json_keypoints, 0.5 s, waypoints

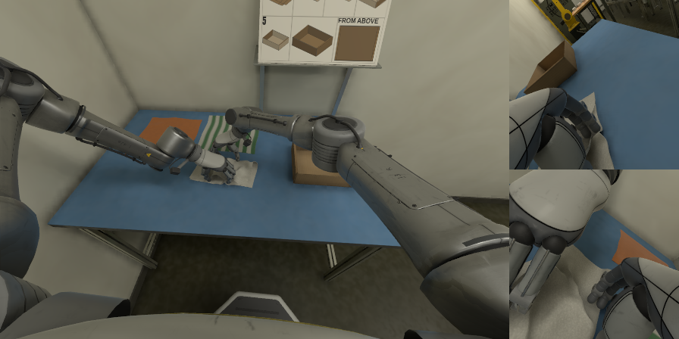R 678 183 816, -3 3 -100, -1 100 3, 68, tips 10 -1 134, 25 81 136, 7 83 135, -11 83 132. L 565 183 816, 7 -2 -100, -10 99 -3, 61, tips 11 -6 134, 25 -83 135, 7 -85 135, -11 -83 132. Base. Head 5 50. Camera 131 8 1415, 64 5 -77, 9 -100 0
{"right": {"points": [680.6, 179.5, 936.1, 678.0, 139.0, 815.0, 677.1, 226.5, 817.4], "thumb": [10.1, -1.5, 133.6], "index": [24.7, 81.4, 135.6], "middle": [6.6, 83.2, 135.2], "ring": [-11.4, 82.7, 131.8]}, "left": {"points": [556.4, 186.3, 935.9, 560.6, 223.9, 815.0, 568.9, 143.1, 817.5], "thumb": [11.3, -6.4, 133.9], "index": [24.7, -83.2, 135.1], "middle": [6.6, -84.5, 134.8], "ring": [-11.4, -83.2, 131.7]}, "base": [0.0, 0.0, 0.000], "head": [0.086, 0.871]}

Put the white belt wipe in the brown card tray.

{"right": {"points": [681.4, 187.4, 933.8, 678.0, 180.4, 813.6, 677.8, 200.4, 814.1], "thumb": [16.0, 51.0, 125.9], "index": [22.6, 52.1, 128.9], "middle": [6.6, 61.7, 131.6], "ring": [-11.3, 71.0, 131.5]}, "left": {"points": [557.0, 193.2, 932.0, 564.0, 199.5, 811.9, 566.2, 179.6, 812.7], "thumb": [16.4, -46.2, 128.4], "index": [23.6, -57.6, 130.8], "middle": [6.3, -63.8, 132.1], "ring": [-11.4, -69.7, 131.7]}, "base": [0.3, 0.0, 0.000]}
